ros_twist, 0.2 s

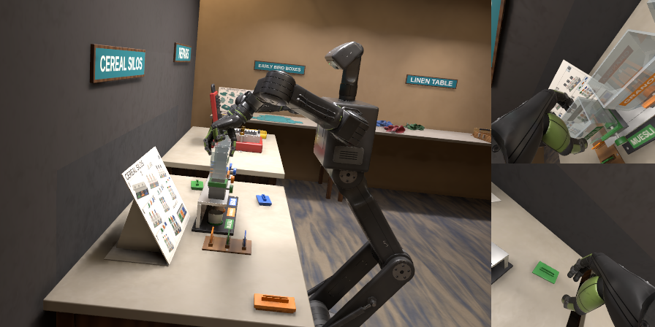R 513 -379 218, -2 0 -100, 100 5 -2, 33, tips 15 21 125, 24 69 126, 6 70 125, -10 40 66, -21 39 59. L 471 128 280, -1 38 -93, -100 3 2, 61, tips 15 -8 125, 24 -85 126, 6 -85 126, -10 -43 56, -22 -41 51. Base. Camera 385 1697 605, 0 -97 -22, -99 -2 10

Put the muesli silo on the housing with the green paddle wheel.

right_twist: {linear: {x: 0.133, y: 0.065, z: -0.244}, angular: {x: 0.01, y: -0.01, z: 0.11}}
right_gripper: {position: 0.025}
right_thumb: {thumb_x: 0.000, thumb_y: -0.003, thumb_z: 0.000}
right_index: {index_x: 0.000, index_y: -0.002, index_z: 0.000}
right_middle: {middle_x: 0.000, middle_y: -0.002, middle_z: 0.001}
right_ring: {ring_x: 0.000, ring_y: 0.000, ring_z: 0.000}
right_little: {little_x: 0.000, little_y: 0.000, little_z: 0.000}
left_twist: {linear: {x: 0.008, y: -0.001, z: 0.024}, angular: {x: 0.00, y: 0.00, z: 0.00}}
left_gripper: {position: 0.069}
left_thumb: {thumb_x: 0.000, thumb_y: 0.000, thumb_z: 0.000}
left_index: {index_x: 0.000, index_y: 0.000, index_z: 0.000}
left_middle: {middle_x: 0.000, middle_y: 0.000, middle_z: 0.000}
left_ring: {ring_x: 0.000, ring_y: 0.015, ring_z: 0.021}
left_little: {little_x: 0.000, little_y: 0.005, little_z: 0.011}
cmd_vel: {linear: {x: 0.000, y: 0.000}, angular: {z: 0.00}}
